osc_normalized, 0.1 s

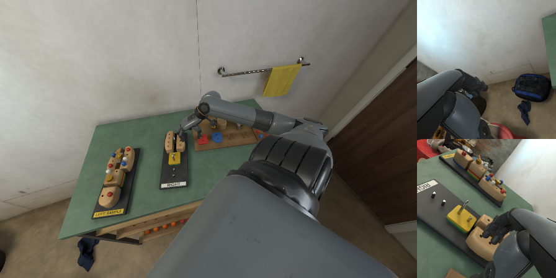R 447 -367 99, 0 0 -100, 70 72 0, 63, tips 17 7 124, 27 86 125, 6 86 124, -13 40 66. L 414 443 357, 0 0 -100, -100 0 0, 96, tips 17 13 122, 29 -106 123, 6 -107 125, -18 -107 121. Base. Head -52 50. Camera 97 -61 630, 39 -51 -77, -79 -61 0

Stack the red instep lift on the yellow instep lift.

[-0.021, -0.130, -0.033, 0.005, -0.006, 0.007, -0.32, 0.000, 0.000, 0.000, 0.000, 0.000, 0.000, 0.000, 0.000, 0.000, 0.000, 0.000, 0.000, 0.000, 0.000, 0.000, 0.000, 0.000, 0.000, -1.00, 0.000, 0.000, 0.000, 0.000, 0.000, 0.000, 0.000, 0.000, 0.000, 0.000, 0.000, 0.000, 0.000, 0.000, 0.000, 0.000, 0.000]
